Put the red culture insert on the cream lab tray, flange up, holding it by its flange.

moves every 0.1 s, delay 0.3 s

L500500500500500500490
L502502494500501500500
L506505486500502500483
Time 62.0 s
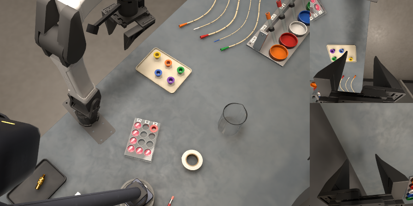C563 R613701300497600498432500573075 L476687398500600500432500573075

L511509475500503500500
L517511467500503500490
L520514460500504500500
L521516453501504500491
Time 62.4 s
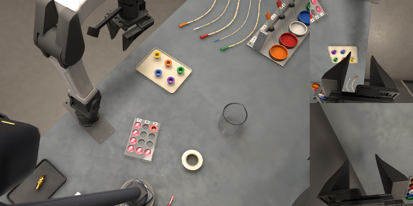C563 R613701300497600498432500573075 L477689395500600500433500574057

L522518449501504500500
L523518449501504500500
L523520450500504500500
L523521449500505500500
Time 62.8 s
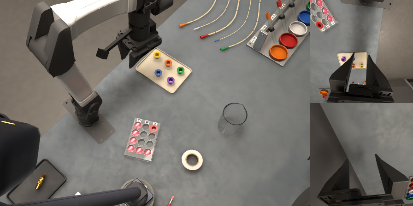C563 R613701300497600498432500573075 L485694378500600500437500577038

L522521449501505501500
L522520450501505501500
L519520455500505501500
L516522462500505501500
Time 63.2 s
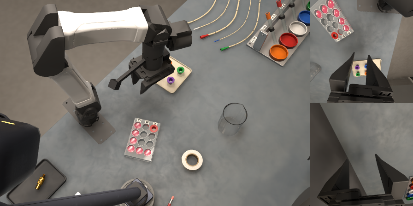C563 R613701300497600498432500573075 L495702356501600500441501581038

L511522472500504501500
L507521482500504501500
L503516490
L501511496501502501500
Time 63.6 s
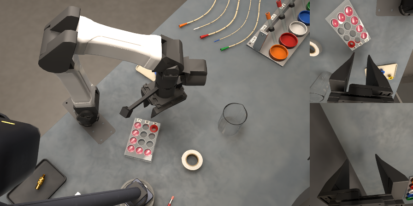C563 R613701300497600498432500573075 L502710341501600500446501584038

L500507499
hold
hold
hold
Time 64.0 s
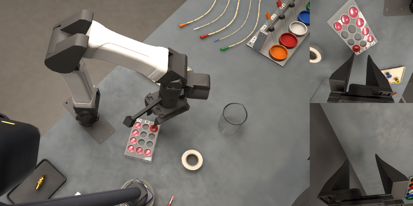C563 R613701300497600498432500573075 L503714339500600500448500586038

L503508495500499498500
L505513491500499496500
L505516492499498496500
L503514494499498496500
L502510497500498497500
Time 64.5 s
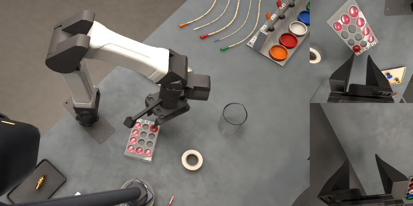C563 R613701300497600498432500573075 L504716337502600500448501585038

L500505498500499498500
hold
hold
L499503499499499499500
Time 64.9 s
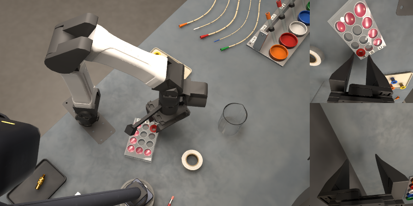C563 R613701300497600498432500573075 L505720335506600499446504584038

L499505497
L498507497
L500507499
L500506499499500500486
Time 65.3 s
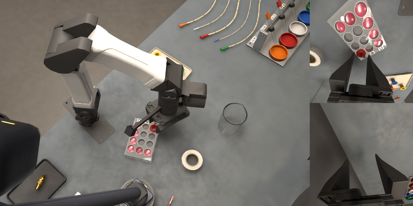C563 R613701300497600498432500573075 L505721335507600499445505584038

hold
L499506499
hold
L499506499500500500500
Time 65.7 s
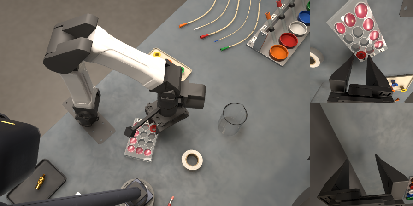C563 R613701300497600498432500573075 L504722335507600498445506583026

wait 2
L499501500
L500496500
L499488500
L501481501
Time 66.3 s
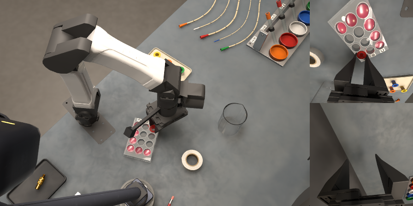C563 R613701300497600498432500573075 L504722335508600498445506584026

L501477507
L500477516501501499500
L500482529
L500488540501501500500
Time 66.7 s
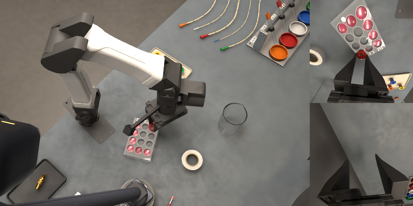C563 R613701300497600498432500573075 L504717336507600498445505584026

L498493549501500501500
L497496553501501501500
L495498555501501501500
L494500556
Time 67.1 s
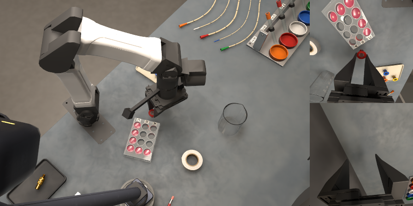C563 R613701300497600498432500573075 L504712350507600500446504584026

L494501555501500501500
L493501554501500501500
L494501553501500501500
L494500553501500501500
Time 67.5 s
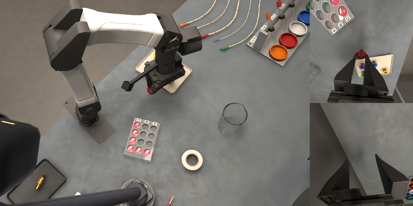C563 R613701300497600498432500573075 L502712369506600501447502585026

L496501546501501501500
L496503538
L497506528501500501500
L498508519501500501500
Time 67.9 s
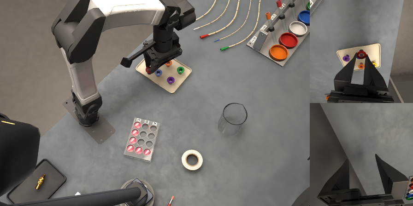C563 R613701300497600498432500573075 L501712391505600503448500586026

L499507510
L500505505
hold
L500502502
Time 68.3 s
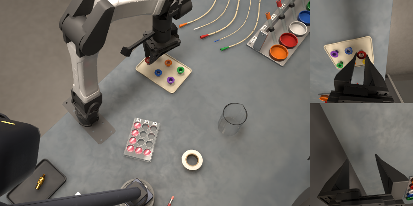C563 R613701300497600498432500573075 L500714398504600504449499586026

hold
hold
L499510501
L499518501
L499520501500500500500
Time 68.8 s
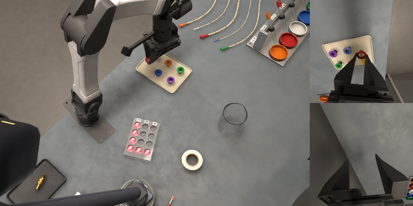C563 R613701300497600498432500573075 L500715399505600504449499586026

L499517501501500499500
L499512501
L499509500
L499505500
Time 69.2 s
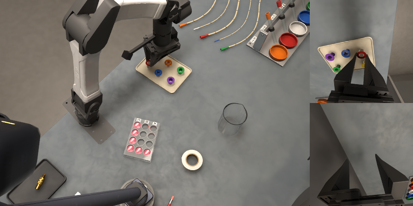C563 R613701300497600498432500573075 L500721399505600505449499586026

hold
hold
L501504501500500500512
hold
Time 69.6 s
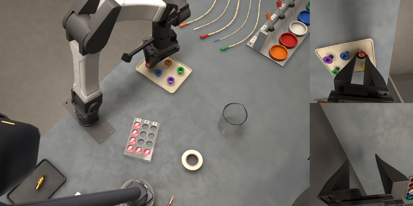C563 R613701300497600498432500573075 L500722399505600505449498586026

L500504502
hold
L501502501
L501496501
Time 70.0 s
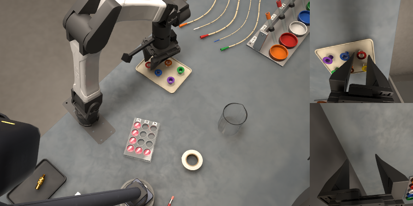C563 R613701300497600498432500573075 L500723399505600505449498586038

L501489502
L501480503
L502473505501500499519
L505464506
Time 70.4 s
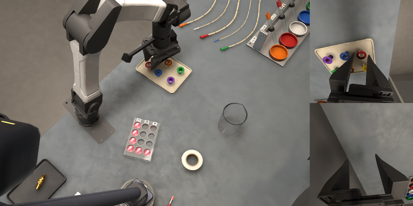C563 R613701300497600498432500573075 L500722399505600505449498586038

L507459507501500499536
L507462508
L504471508
L502484505
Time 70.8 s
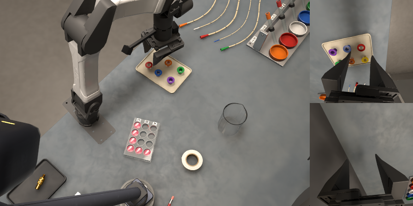C563 R613701300497600498432500573075 L501712400505600505449498586067

hold
hold
hold
hold
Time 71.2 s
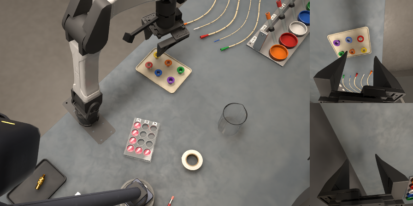C563 R613701300497600498432500573075 L503702402506600506449498586075

hold
hold
hold
hold
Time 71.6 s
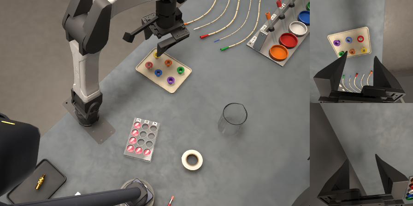C563 R613701300497600498432500573075 L503702402506600506449498586075

hold
hold
hold
hold
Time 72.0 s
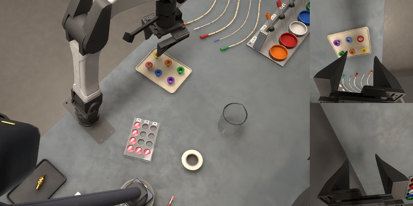C563 R613701300497600498432500573075 L503702402506600506449498586075

done
